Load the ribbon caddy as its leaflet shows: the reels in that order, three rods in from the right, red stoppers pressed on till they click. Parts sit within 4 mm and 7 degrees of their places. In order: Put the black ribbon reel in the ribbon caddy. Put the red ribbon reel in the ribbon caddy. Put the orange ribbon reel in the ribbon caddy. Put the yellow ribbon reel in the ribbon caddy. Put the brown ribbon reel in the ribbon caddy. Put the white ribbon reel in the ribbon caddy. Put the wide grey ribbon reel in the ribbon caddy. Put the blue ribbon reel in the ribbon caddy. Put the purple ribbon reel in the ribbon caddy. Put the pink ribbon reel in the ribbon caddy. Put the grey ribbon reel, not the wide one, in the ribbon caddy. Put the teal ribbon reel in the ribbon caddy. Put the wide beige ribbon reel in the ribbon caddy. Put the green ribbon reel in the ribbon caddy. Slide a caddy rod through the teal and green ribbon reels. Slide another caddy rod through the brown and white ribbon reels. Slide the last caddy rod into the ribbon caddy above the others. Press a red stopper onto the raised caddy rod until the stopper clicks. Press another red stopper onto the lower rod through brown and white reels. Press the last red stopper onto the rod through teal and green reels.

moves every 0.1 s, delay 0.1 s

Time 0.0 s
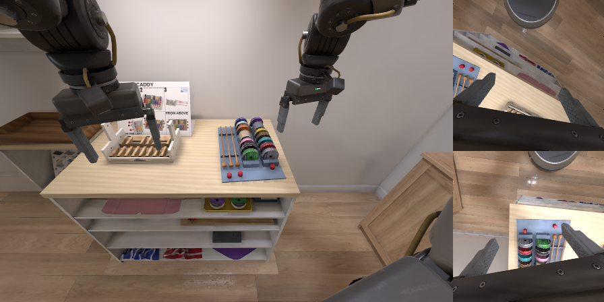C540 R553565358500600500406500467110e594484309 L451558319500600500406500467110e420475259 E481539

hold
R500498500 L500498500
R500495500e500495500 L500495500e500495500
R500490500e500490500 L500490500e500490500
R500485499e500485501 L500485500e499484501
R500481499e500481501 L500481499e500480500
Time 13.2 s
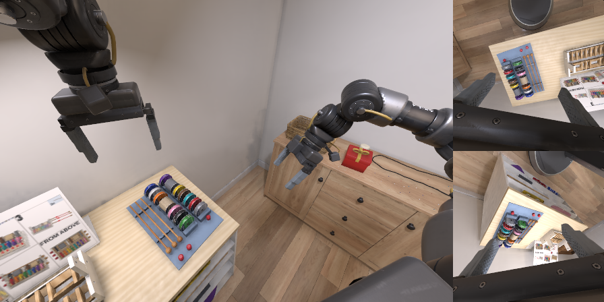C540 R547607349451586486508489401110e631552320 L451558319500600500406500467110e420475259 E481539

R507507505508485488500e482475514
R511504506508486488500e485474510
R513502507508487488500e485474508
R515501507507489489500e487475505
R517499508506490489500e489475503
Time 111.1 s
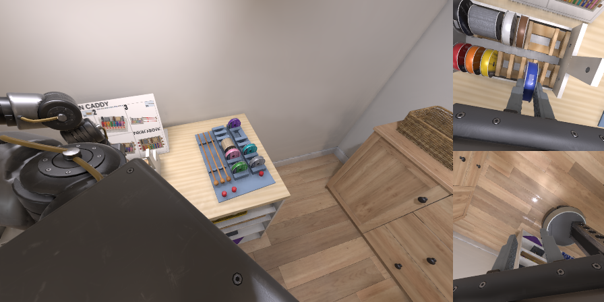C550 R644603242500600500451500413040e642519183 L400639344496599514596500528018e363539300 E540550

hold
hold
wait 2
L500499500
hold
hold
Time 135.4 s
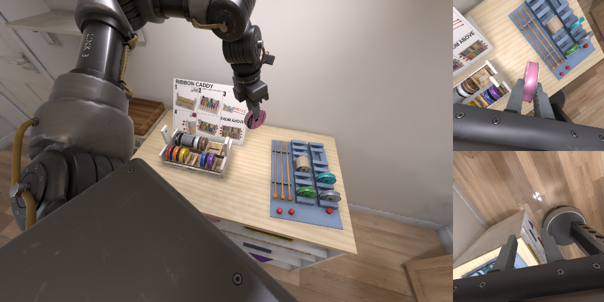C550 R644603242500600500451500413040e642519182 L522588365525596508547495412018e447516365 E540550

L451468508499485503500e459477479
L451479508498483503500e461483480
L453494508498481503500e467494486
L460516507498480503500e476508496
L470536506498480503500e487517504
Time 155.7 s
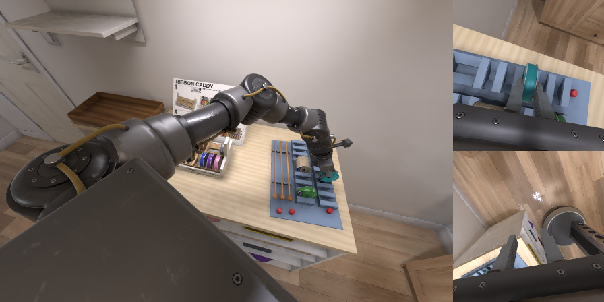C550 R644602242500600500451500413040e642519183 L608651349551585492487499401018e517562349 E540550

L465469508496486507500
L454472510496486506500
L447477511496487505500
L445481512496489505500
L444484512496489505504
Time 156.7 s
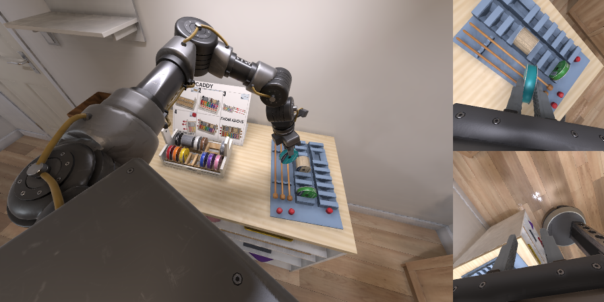C550 R644602242500600500451500413040e642519183 L561631360537593500529488405018e481541368 E540550

L442487512496487507500
L442487511496487506500e457486503
L443487511496487506500
L443487511497487506500
L442488511496487506500
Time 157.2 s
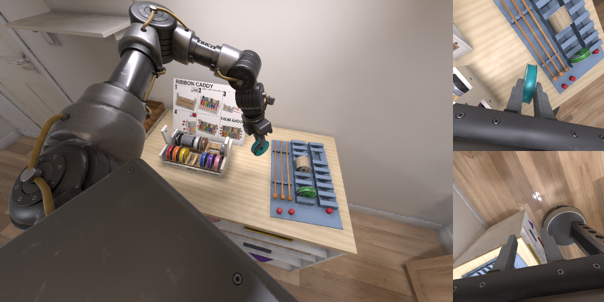C550 R644603242500600500451500413040e642519183 L532624366528596502551487415018e458535371 E540550

L442487511496487506500
L442487512496487507500
L443487511496488507500e457493491
L443488511496487506500e457493488
L442489511496487506500e457498487
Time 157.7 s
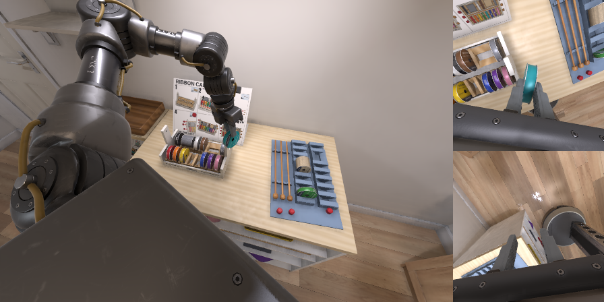C550 R644603242500600500451500413040e642519183 L504617371518598501569488429018e435532368 E540550

L441495511496485507500
L442502511495484508500
L447514509495483508500
L455525508495482508500
L465536506495483508500
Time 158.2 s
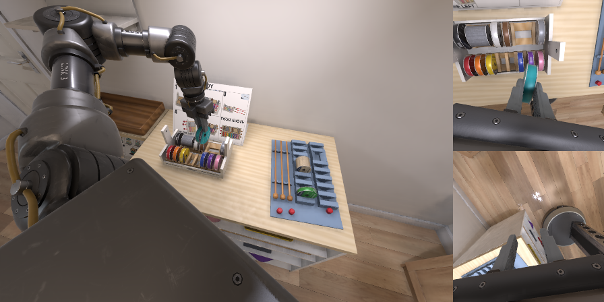C550 R644602242500600500451500413040e642519183 L476618376507600497587492451018e416534363 E540550

L476544504495484508500
L486543502496487507500e510511507
L493534501498490505500
L498520500499494502500
L499509499
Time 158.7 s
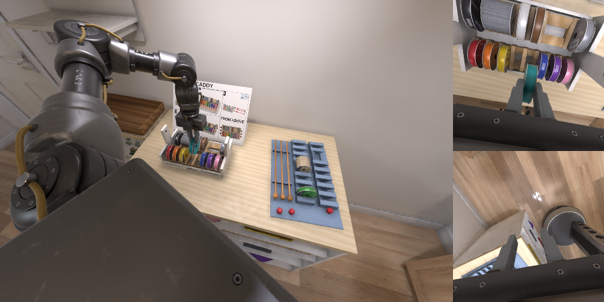C550 R644602242500600500451500413040e642518182 L466638378497599490596500474018e417542364 E540550

hold
hold
hold
hold
hold
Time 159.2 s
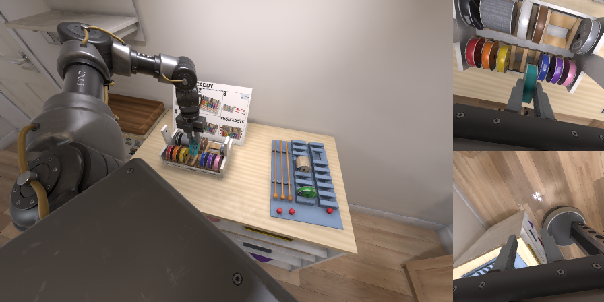C550 R644602242500600500451500413040e642518183 L466638378498599490597500474018e417542365 E540550

L501499499
hold
hold
hold
L501509502
L501518504500500501500
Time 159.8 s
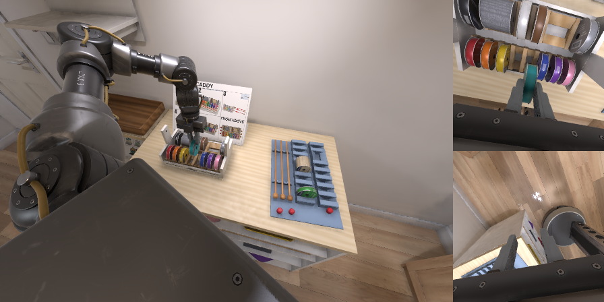C550 R644602242500600500451500413040e642518183 L467638378498599490597500474018e417542365 E540550

L501527504e507518505
L501530503
L500529501
L499526500e503518502
L500522499
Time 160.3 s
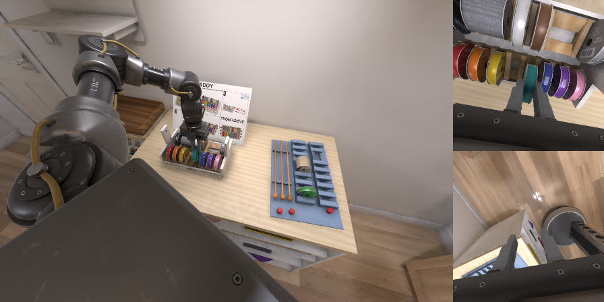C550 R644602242500600500451500413040e642518182 L467652379497599490597501474018e422549367 E540550

L500519499
L501514500
L499509500
L500504500
hold
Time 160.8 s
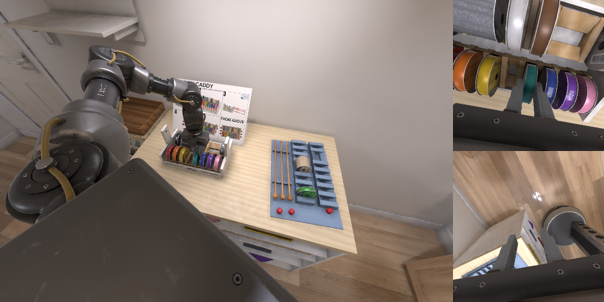C550 R644603242500600500451500413040e642519183 L467660379497599490597500474018e423555367 E540550

hold
hold
L500501500500500500515
L500501500500500500506
hold
hold
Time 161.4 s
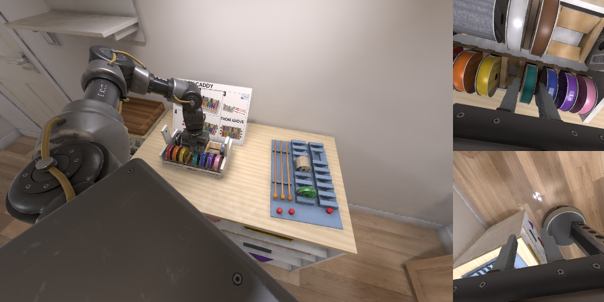C550 R644602242500600500451500413040e642519183 L467660379497599490597500474033e423555368 E540550

hold
hold
L500498499
L500489500
L500478500500501499500
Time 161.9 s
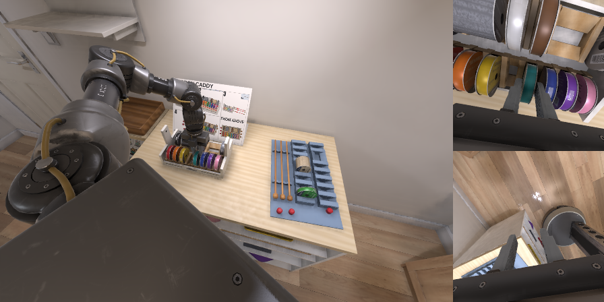C550 R644602242500600500451500413040e642519183 L467658379497599490597501474024e422555367 E540550

L501467500501504498500
L503460500502508497540
L509455500504513495540
L516454499504516493540
L525459499504517493531e498482498
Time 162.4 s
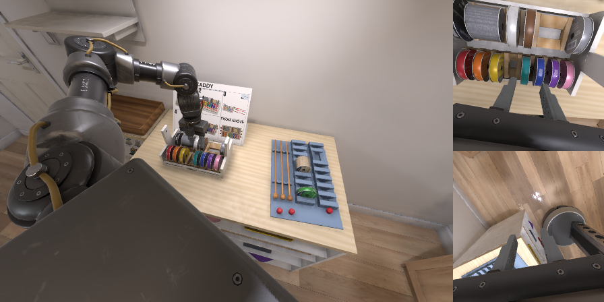C550 R644602242500600500451500413040e642519183 L471638379503600495591495458056e415547364 E540550

L533467499504518493500e507483502
L541477498505518493500
L548485496505517492500
L555493496504517492500
L558501495504516493500
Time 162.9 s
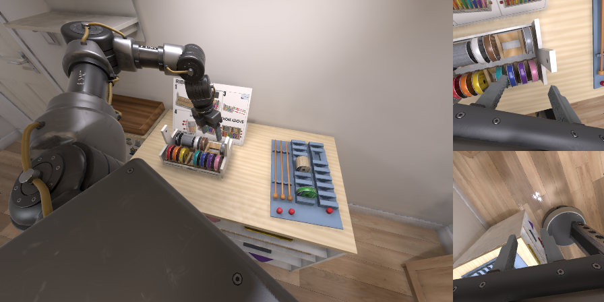C550 R644602242500600500451500413040e642519183 L489627378514599500575490435073e421542366 E540550

L559506496504516493500
L559508495504515493500e542502510
L559509495504515493500e544502508
L559509495504515493500
L559509495504515493500
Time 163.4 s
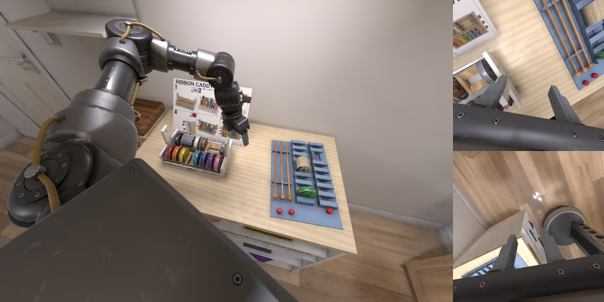C550 R644603242500600500451500413040e642519183 L519631375525597501553487416073e441542371 E540550

L559509495504514493500
L559509495504514493500
L559509495504514493500
L559509495505514493500
L558510495504514493500
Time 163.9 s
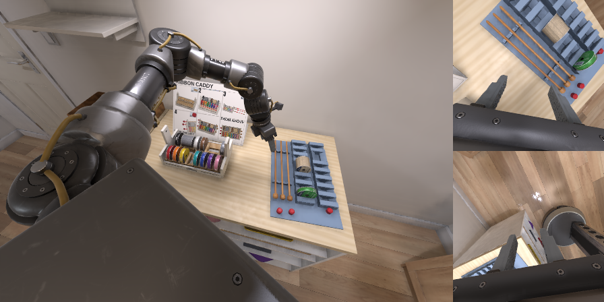C550 R644603242500600500451500413040e642519183 L552636372537593499526489404073e469548372 E540550

L557511495504513494500e544510492
Re500500500 L557512496504512494500e547511488
L557515496504513494500
L553518496504514493500
L544522496505515493500
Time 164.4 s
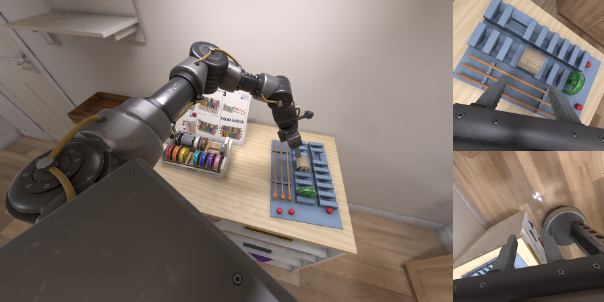C550 R644603242500600500451500413040e642519183 L578642370545589495504493400073e487553367 E540550

L532523497505515493500
L518520499504512494500
L508515500503508495500
L501508501502504497500
L500503501
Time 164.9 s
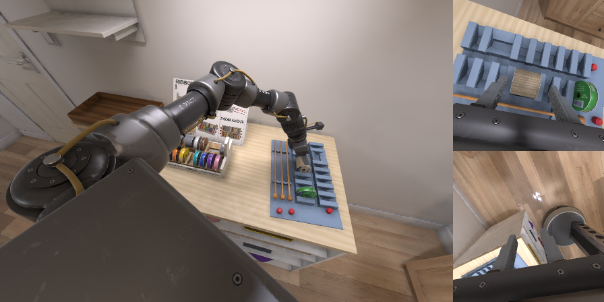C550 R644603242500600500451500413040e642519183 L590651368552585491483500402073e499563361 E540550

hold
hold
hold
L499500500
L499501500
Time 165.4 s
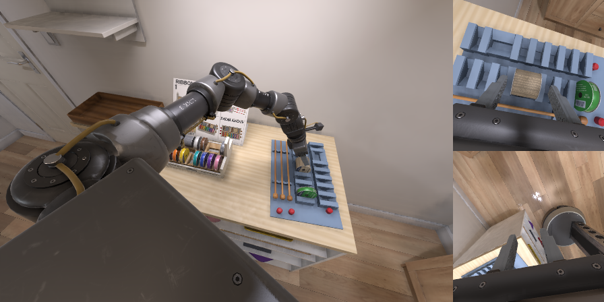C550 R644603242500600500451500413040e642519183 L590651368552585491482501402073e499564361 E540550

L499508500499501500500
L499517501
L499523500
L500523501
L499519500
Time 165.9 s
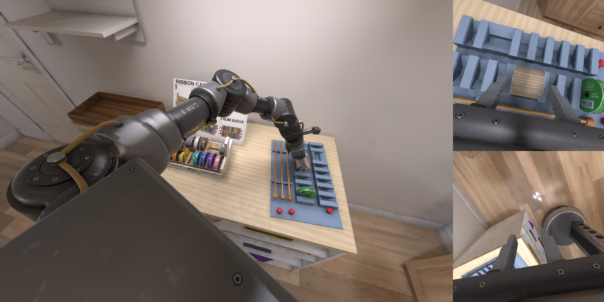C550 R644603242500600500451500413040e642519183 L590658368552585490481500402073e500568360 E540550

L499512500
hold
L500501500
hold
L500500500500500500478
hold
